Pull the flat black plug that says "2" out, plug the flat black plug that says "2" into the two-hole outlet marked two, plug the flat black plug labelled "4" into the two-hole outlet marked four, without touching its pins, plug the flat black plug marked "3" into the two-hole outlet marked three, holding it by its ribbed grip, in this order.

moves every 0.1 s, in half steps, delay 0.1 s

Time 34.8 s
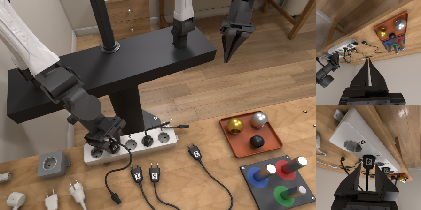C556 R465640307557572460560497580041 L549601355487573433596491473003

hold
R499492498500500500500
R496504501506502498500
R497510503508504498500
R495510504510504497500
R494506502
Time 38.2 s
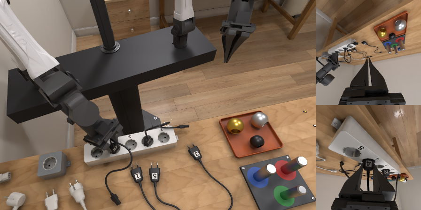C556 R463643308557574464561491579029 L549601355487573433596491473003

R497484497498500501500
R497484497498500501500
hold
hold
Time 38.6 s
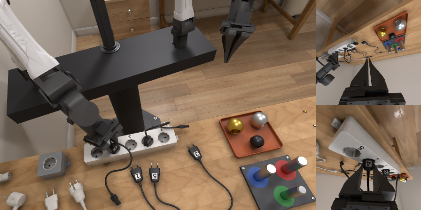C556 R463642308557574464561491579029 L549601355487573433596491473003

R498486499498500501531
hold
hold
hold
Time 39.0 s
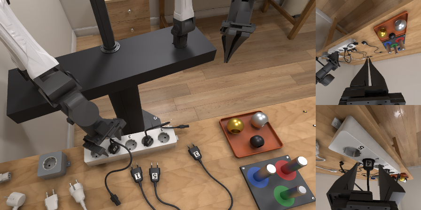C556 R463642308557574464561491579060 L549601355487573433596491473003

R494486500
R487482506499500498500
R483470507
R481458506498504501500
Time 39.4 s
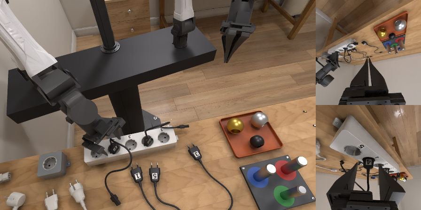C556 R463640308558573464561491579060 L549601355487573433596491473003

R492454502499506504500
R515452493500508508500
R547440475500512506500
R578428462497514505500
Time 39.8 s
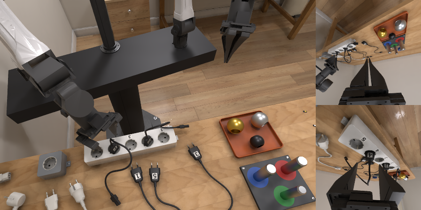C556 R463633308553576462565493576060 L549601355487573433596491473003

R595430455497516505500
R599440454497520505500
R599458460497522503500
R607476466496524501500
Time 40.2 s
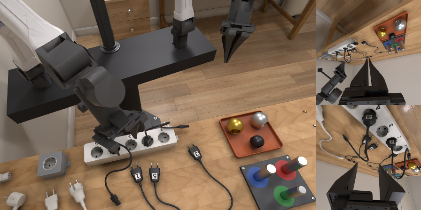C556 R481618299548574453573496568060 L549601355487573433596491473003

R613500479498526499500
R615528493497526497500
R612552504496524495500
R610570513496522493500
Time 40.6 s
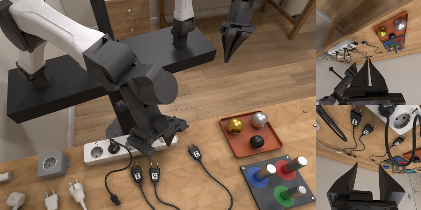C556 R504617294543570443583494555060 L549601355487573433596491473003

R599584525498520492500
R585594533498518492500
R575600536500516492500
R569596534498514492500
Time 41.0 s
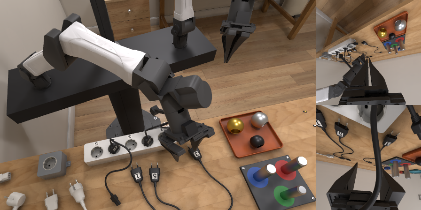C556 R524634300539566436589488543060 L549602355487573433596491473003

R557580529498512494500
R538560522499508496500
R519540515
R507526508
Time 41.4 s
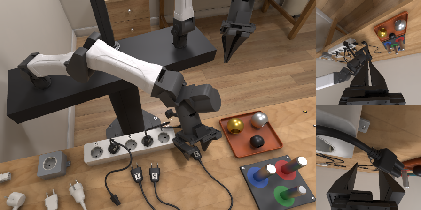C556 R531644304539564434591485538060 L549602355487573433596491473003

hold
hold
hold
R507514502498504499500
R511518501495504497500
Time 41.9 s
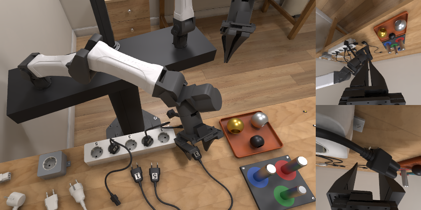C556 R532645304539564434591485539060 L549602355487573433596491473003

R513526500495504497500
R510536499495506497500
R506546500498504501500
R502546501499502502500
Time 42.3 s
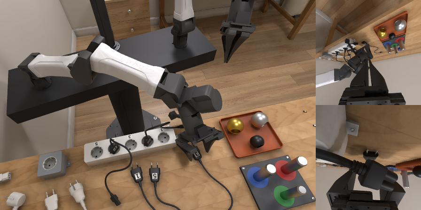C556 R533648304538562431592484537060 L549602355487573433596491473003

R501534504
hold
hold
hold
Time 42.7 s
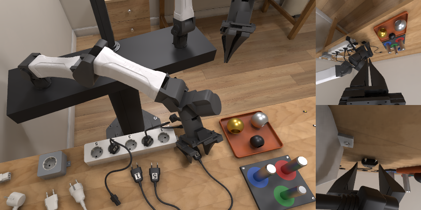C556 R534652304538561431592484536060 L549602355487573433596491473003

R497524505501502502490
R498526507
R498526507499500502500
hold
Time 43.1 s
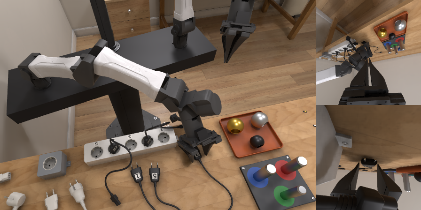C556 R534652304538561431592484536050 L549602355487573433596491473003

hold
hold
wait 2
R500498508499500498496
R505476509498500494500
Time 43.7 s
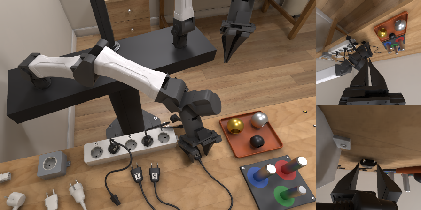C556 R535652304538560430592483536045 L549602355487573433596491473003

R503474510498500494500
hold
R504476507
hold
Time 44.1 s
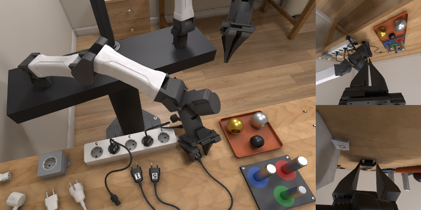C556 R534652304539560430592483536045 L549602355487573433596491473003

hold
hold
R503478510
R500480513
R499480511
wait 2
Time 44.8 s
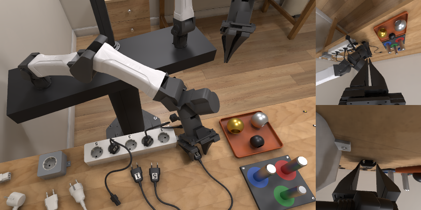C556 R533652305539560430592483536045 L549602355487573433596491473003

hold
R504480507499500496460
R504480507499500496460
R506480507499500496465
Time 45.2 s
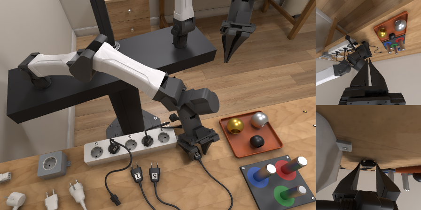C556 R533652305539560430592483536035 L549602355487573433596491473003

hold
R508472506496500495500
R509458503
R504436505489500491500
R498404509481500487500
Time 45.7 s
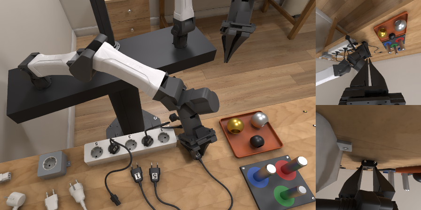C556 R533651305538559429592483536029 L549602355487573433596491473003

R493368512471502481500
R494334514460504472500
R487330525456502471500 L492498502500504500500
R477346536459498475500 L473494493498512507500
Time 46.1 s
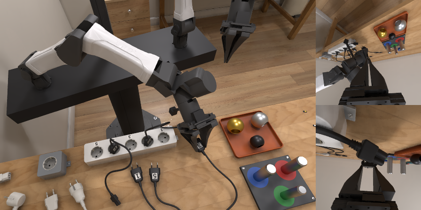C556 R531631308542541419591482538029 L549602355487573433596491472003

R466382552468488484500 L445486485496522514500
R455430574484474494500 L412478478494536521500
R437468590497460505500 L389472471490546528500
R419490599508448514500 L375468465485550534500
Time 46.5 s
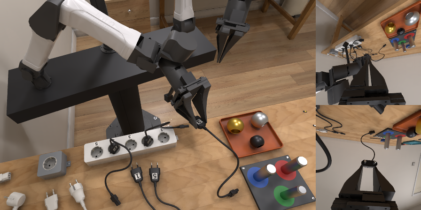C556 R524615319554525420584484552029 L537599351469568434590500457003

R405488587513444515500 L368468462485552534500
R391478568515444514500 L364470464486554536500
R382468546517444514500 L368474462488554535500
R372464526519442515500 L371478461488556537500
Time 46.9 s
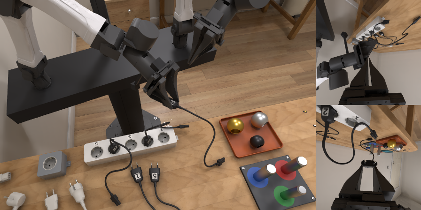C556 R508613333574537443565486575028 L515595345438553443572512432003

R373458509519444513500 L379484457488554535500
R382444498517444507500 L388494452489550533500
R395440484516446504500 L400504446491542526500
R409442469517446501500 L415512438493530519500
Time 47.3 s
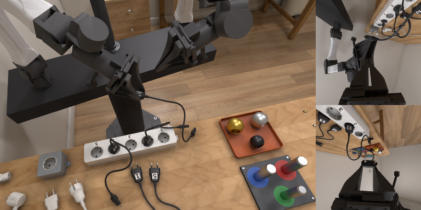C556 R484605335585548479534480592028 L491592337411531466541519411003

R434434453517444493500 L429516431
R461430439514446485500 L443520429
R483442436514452483500 L458518435
R500460444512462484500 L471514450
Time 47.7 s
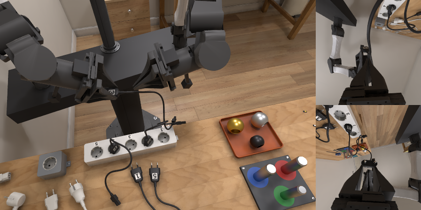C556 R469595325585548521494467594028 L477595323405523477527519406003

R509468462509472483500 L479516471
R513464480 L482522482
hold
hold
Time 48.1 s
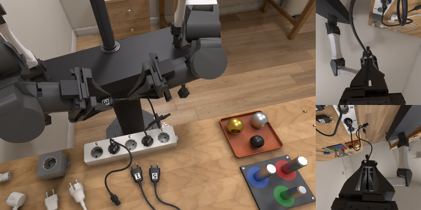C556 R468595318582545535482461591028 L476595318405522477527517405003

hold
hold
hold
hold
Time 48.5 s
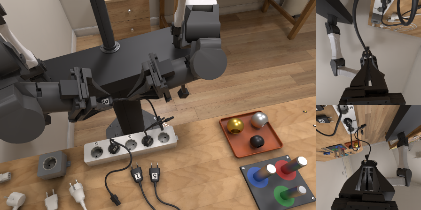C556 R468594318582545535482461590028 L476594318405522477527517405003

hold
hold
hold
hold
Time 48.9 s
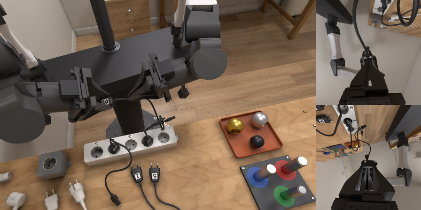C556 R468594318582545535482461590028 L476594318405522477527517405003

hold
hold
hold
hold
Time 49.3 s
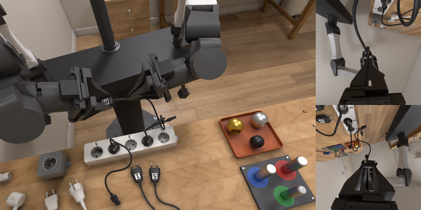C556 R468594318582545535482461590028 L476594318405522477527517405003

R511478503502496491500 L504500501499500498500
R509486503506498498500 L526482505496500499500
R513484488499498498500 L552490505498500501500
R521478471491496498500 L571504506
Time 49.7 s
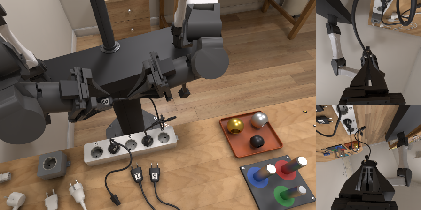C556 R468594318581546536483459590028 L478593318405521477526516405003

R534478454486496496500 L582506501496498501500
R545482447484496496500 L579504499489498503500
R551488447484494496500 L560504499489500503500
R550488450484494496500 L539504499490500503500
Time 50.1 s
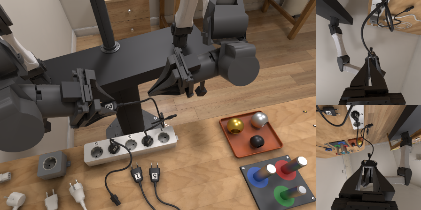C556 R474590311582546533481467593028 L491594319405520475528512405003

R539494463489496497500 L520504496
R525500478494498500500 L510504497
R514502490
hold
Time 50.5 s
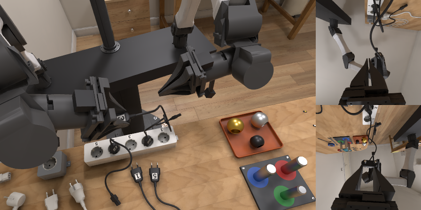C556 R481589303582547531478476594028 L496594320405518474528508404003

R506500498498498501500
hold
hold
R504506501
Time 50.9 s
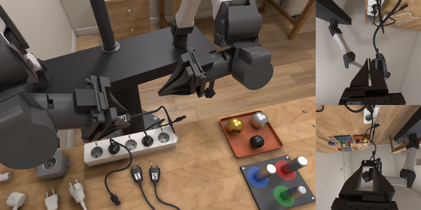C556 R481588303582547531478476595028 L496594320405518474528508404003

hold
hold
hold
hold
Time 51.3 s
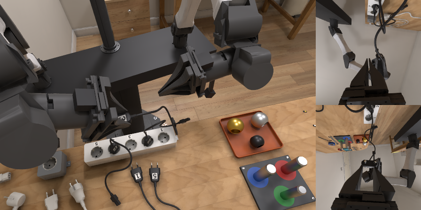C556 R481588303582547531478476595028 L496594320405518474528508404003

hold
hold
hold
hold
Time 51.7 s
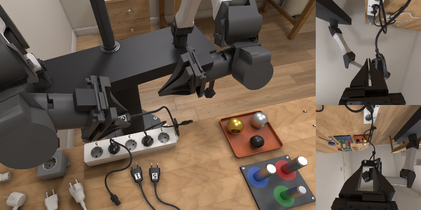C556 R481588303582547531478476595028 L496594320405518474528508404003

hold
hold
hold
hold
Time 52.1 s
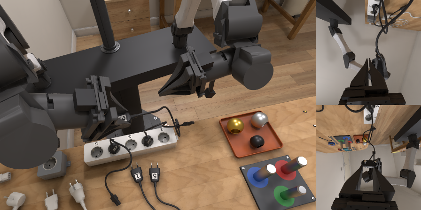C556 R482588303582547531478476595028 L496594320405518474528508404003

hold
hold
hold
hold
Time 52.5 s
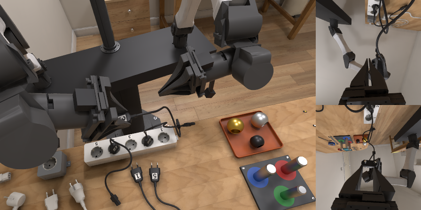C556 R482588303582547531478476595028 L496594320405518474528508404003

hold
hold
hold
hold
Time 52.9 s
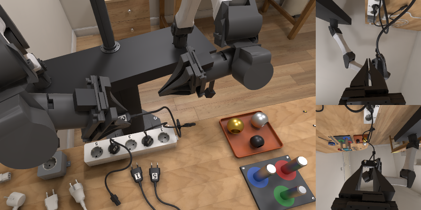C556 R482588303582547531478476595028 L496594320405518474528508404003

hold
hold
hold
L491498498498502501500
L476498497498502499500
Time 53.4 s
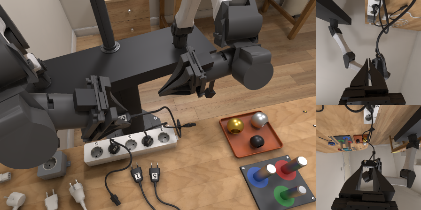C556 R482588303582547531478476595028 L495594319405518475527508404003

L464514486500500500500
L455528476505500503500
L457516461501500504500
L466500448497502503500
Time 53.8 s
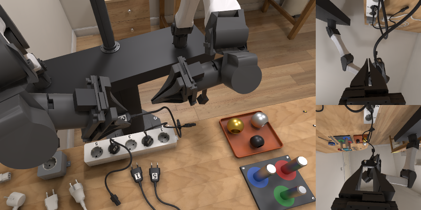C556 R482588303582547531478476595028 L490598316405518475527510404003

L479506444500500500500
L488514445504500501500
L493514456
L493508469504500499500
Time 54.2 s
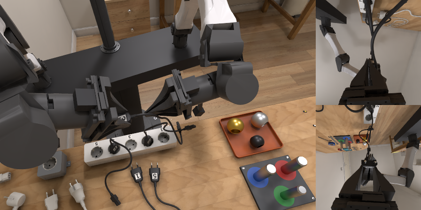C556 R482588303582547531478476595028 L487598306405516475527510404003

L492504481
hold
L495504489
hold
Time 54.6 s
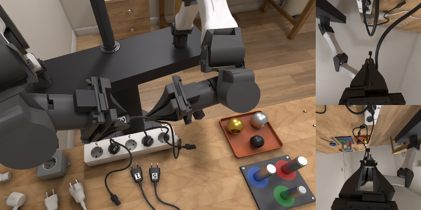C556 R481588302582548530479477595028 L487598305404517476526512404003

hold
hold
hold
hold
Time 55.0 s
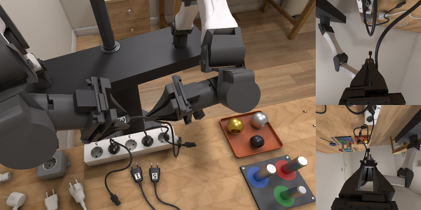C556 R481588302582548530479477595028 L487598305404517476526512404003

hold
hold
hold
hold
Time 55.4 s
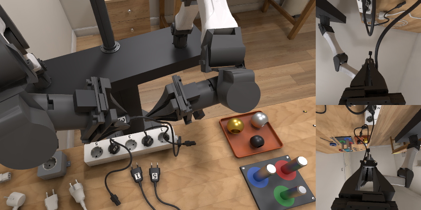C556 R481588302582548530479477595028 L487598305404517476526512404003

hold
hold
hold
hold
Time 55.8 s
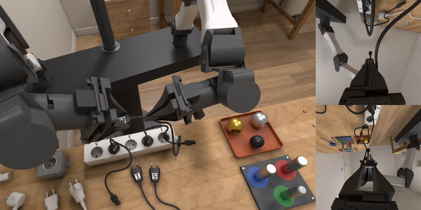C556 R481588302582548530479477595028 L487598305404517476526512404003

R505492509501498498509 L491500490496502499500
R503484510499498496500 L489494491494504502500
R502484512 L487482485492506500500
R502484514501498496509 L485468479487508500500
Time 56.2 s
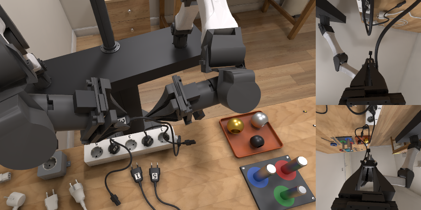C556 R481588301582549529480478595029 L486597304404516476526512404003

R503488516501498498500 L482454476484508501500
R503492518 L482450480485506500500
R505490517501496498500 L481454485
R505488517 L483462486496502499500
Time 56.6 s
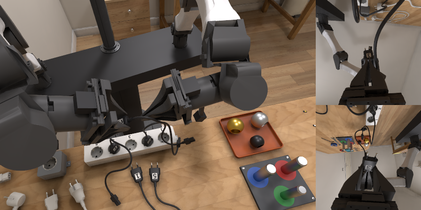C556 R481589301582549529480477595029 L485589301404515477524506403003

L481470487
R507484517501496496500 L475472487498500501500
R507482517 L468472484
R510482518501494496500 L464474484494500500500
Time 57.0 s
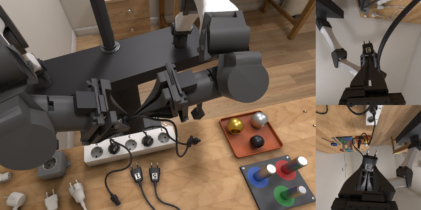C556 R481588301583548529480478595030 L482584299404516477524507403003

R510480518500494494500 L459478483
R511480516 L457488484
R511482516 L460496485496502501500
R511482516500494494500 L465498488
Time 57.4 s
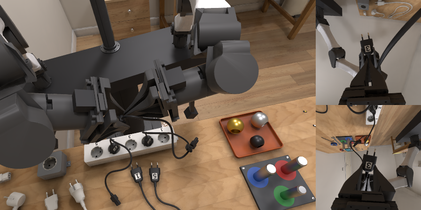C556 R481587302583548529480478595030 L477581298404515477524507403003

L471502488
hold
hold
hold
